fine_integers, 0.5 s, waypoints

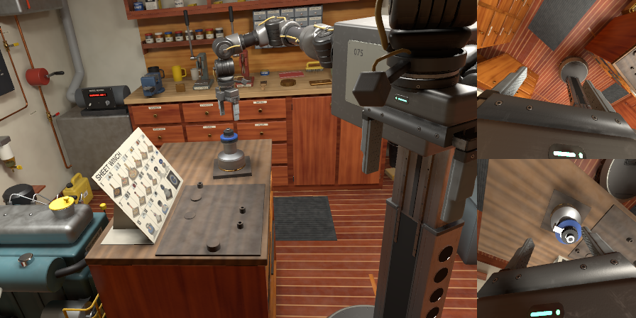R 268 -716 247, 0 0 -100, -27 96 0, 93. L 467 429 542, 0 0 -100, 0 -100 0, 110. Base. Camera 772 694 771, -31 -84 -44, -92 39 -9
26784,-71576,24674,4233,-31099,70,9312,46676,42938,54234,31412,2,-1,11000,0,0,0

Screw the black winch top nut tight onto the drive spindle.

22768,-77478,25274,4213,-31030,72,10958,46650,42879,54268,31418,3,7,11000,-3,-2,-1
